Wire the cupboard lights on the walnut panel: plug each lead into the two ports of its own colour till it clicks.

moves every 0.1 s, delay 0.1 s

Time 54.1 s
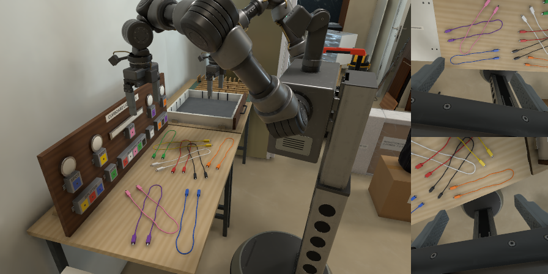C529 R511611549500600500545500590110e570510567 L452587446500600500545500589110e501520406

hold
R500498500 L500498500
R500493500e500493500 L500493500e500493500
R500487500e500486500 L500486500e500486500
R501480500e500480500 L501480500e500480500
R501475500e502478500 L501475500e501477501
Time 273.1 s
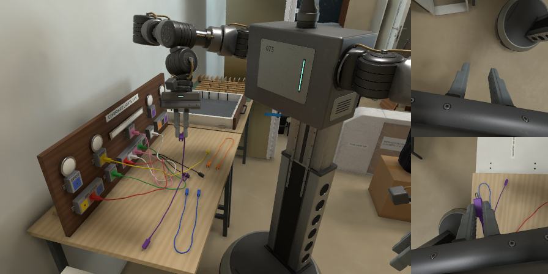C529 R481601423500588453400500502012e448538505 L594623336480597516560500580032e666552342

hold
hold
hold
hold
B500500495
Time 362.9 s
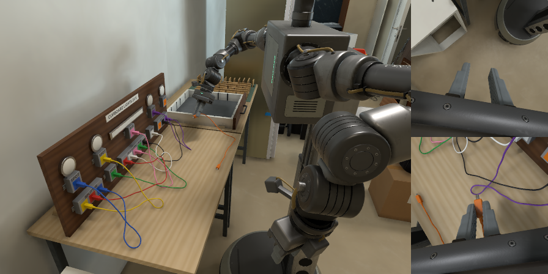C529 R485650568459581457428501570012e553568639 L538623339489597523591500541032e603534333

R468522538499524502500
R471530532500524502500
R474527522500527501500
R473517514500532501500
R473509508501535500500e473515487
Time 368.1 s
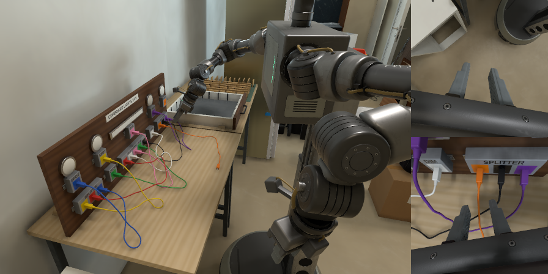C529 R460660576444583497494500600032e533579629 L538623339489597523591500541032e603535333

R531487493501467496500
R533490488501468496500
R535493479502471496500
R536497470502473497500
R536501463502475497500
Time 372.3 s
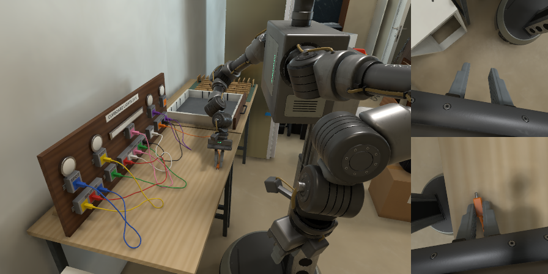C529 R514689510491590458402500522012e521609601 L538623339489597523591500541032e602534332

R500492501
R500482503
R500469507e488480508
R500459511e485472511
R498453520500502500500e488465517
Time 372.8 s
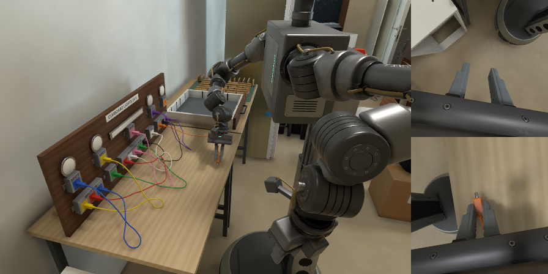C529 R514680511491590458402500522012e519606603 L538623339489597523591500541032e602534332

R494453528500503500500
R490456539500505500500
R488459548501506499500
R486460554500507499500
R484461554500507500500
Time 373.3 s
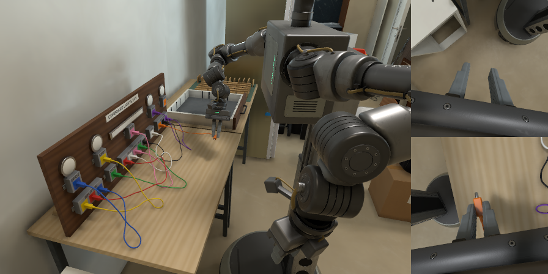C529 R510657530488591459404500529012e520585617 L538623339489597523591500541032e602534333

R484462554500507500500
R483464554501508500500
R479468553500511500500
R474474552500514500500
R470482550500517500500
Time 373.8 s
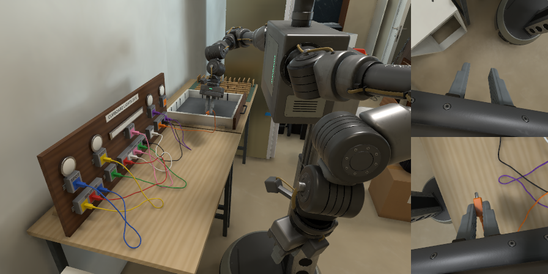C529 R502639558481590462410500544012e542565636 L538623339489597523591500541032e602534332

R467487548500519500500
R466489547500520500500e515488505
R465490546501520500500
R464495542501522500500
R462501537500524501500
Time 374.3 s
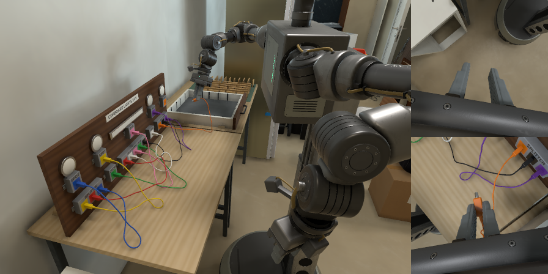C529 R485633582470591470430501572012e553558640 L538623339489597523591500541032e603534333

R460509530500526501500
R460514522500527501500
R463516514500530501500
R469515510500532502500
R474513507500533501500
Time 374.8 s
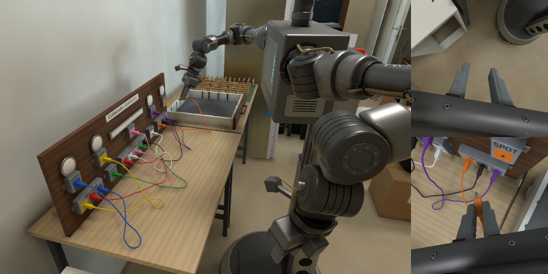C529 R466638596459590487472501596012e546561638 L538623339489597523591500541032e603534333

R477512505501531501500e470505487
R479511504501527500500
R480510504501522500500
R484509503500517500500
R489506502500512500500
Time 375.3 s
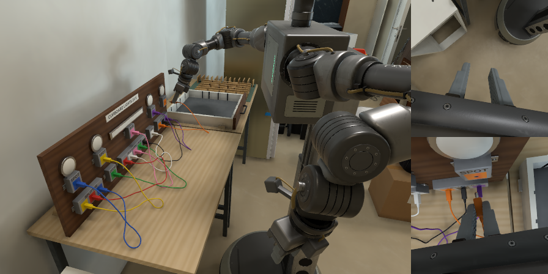C529 R455644599457590508520500598012e532564632 L538623339489597523591500541032e603534333

R495503502500507500500
hold
R500500500
hold
hold
hold
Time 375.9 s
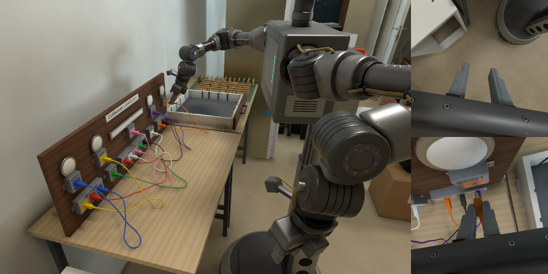C529 R453645599458590512528500596012e528565629 L538623339489597523591500541032e603534333

R498500501500499500500
R495500502
R492500502
R490500502
R488499503
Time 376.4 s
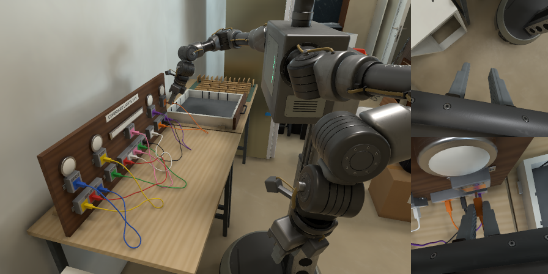C529 R451645600458590512527500596012e527566628 L538623339489597523591500541032e603534333

R488499503
R486499504
R484501505
R485501504
hold
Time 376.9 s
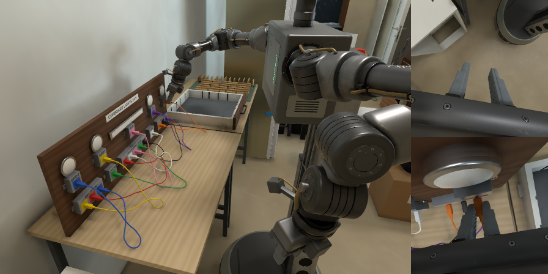C529 R448645601459591511527500596012e524566627 L539623339489597523591501541032e602534332

hold
hold
R494501502
R497501501
R500501500
R501501500
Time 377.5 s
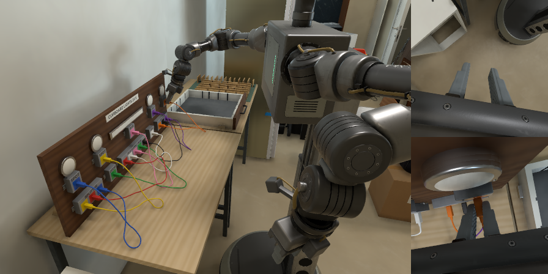C529 R447645601459590512527500596012e524566627 L538623339489597523591500541032e603534333

hold
R501501499
hold
R502501500 L499500500
hold
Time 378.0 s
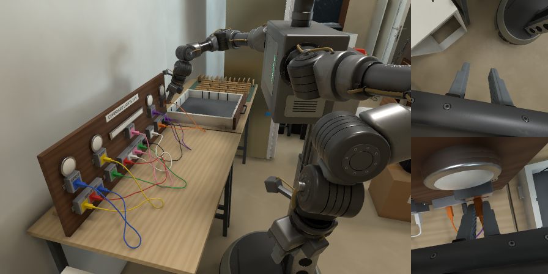C529 R447645601457590512528500596012e525566627 L538623339489597523591500541032e603534333

R500500500500500500500 L500500500
hold
hold
hold
R501500500500500500520
hold
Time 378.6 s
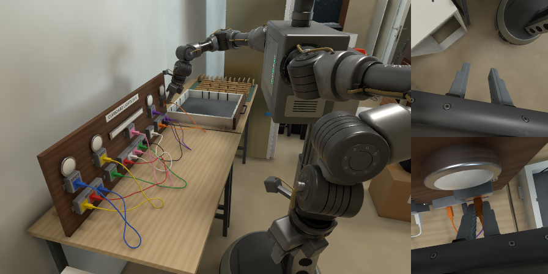C529 R447645601457590512528500596012e525566627 L538623339489597523591500541032e602535332

hold
hold
R502498500
R509495498
R519489496
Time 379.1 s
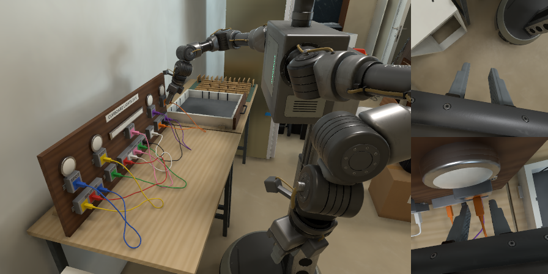C529 R448645601457590512528500596032e526566628 L538623339489597523591500541032e602535332

R530483492500500499500
R541478490500500498500
R550476487499500496500e515481510
R557477485498500493500e513473509
R559480485498500491500e510466507 Le500501500
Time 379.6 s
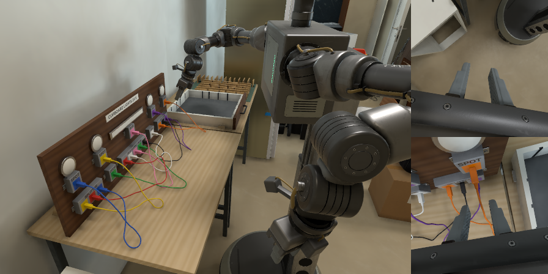C529 R465636596459591511528500596032e533561632 L538623339489597523591500541032e602535332

R558483485498500491500e508464504 Le500500500
R553485487498500491500e507466502
R543488489498500492500e504469499
R527493493e501469497
R515497494499499496500e496463493
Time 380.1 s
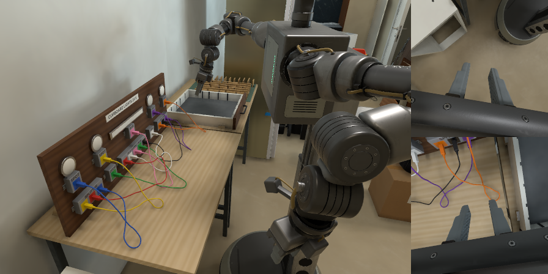C529 R491627589471595508527500596032e537544634 L538623339489597523591500541032e602535332

R509499495499499497500e492451486
R507498499500500498500e493451484
R504497502500501499500e498470490
R503498502
hold
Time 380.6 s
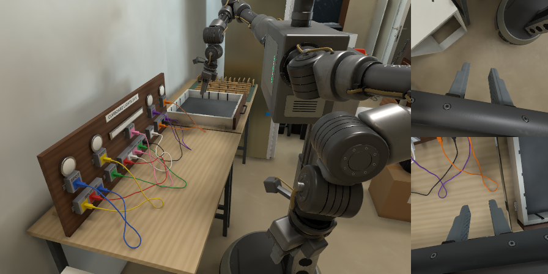C529 R496626587475597507527500596032e535525629 L538623339489597523591500541032e602534332

hold
hold
hold
hold
hold
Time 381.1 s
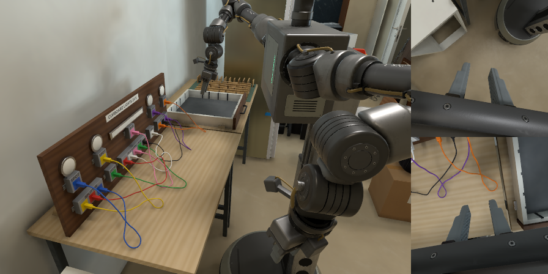C529 R497626587475597507527500596032e535524629 L538623339489597523591500541032e602534332

hold
hold
hold
hold
hold
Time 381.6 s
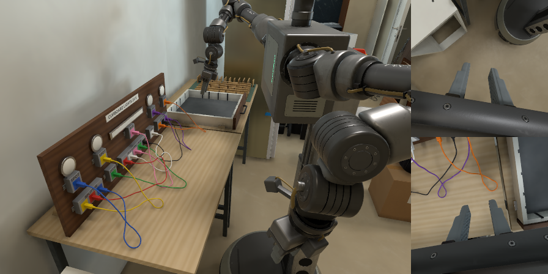C529 R497626587475597507527500596032e535524629 L538623339489597523591500541032e602534332

hold
R500500500
hold
hold
hold
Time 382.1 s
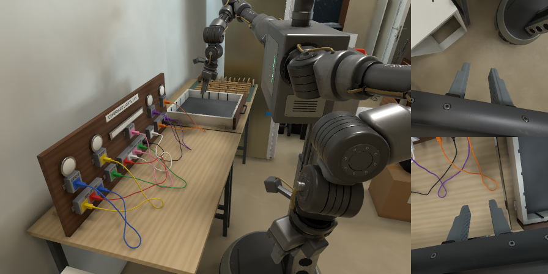C529 R497626587475597507527500596032e535524629 L538623339489597523591500541032e602534332

done
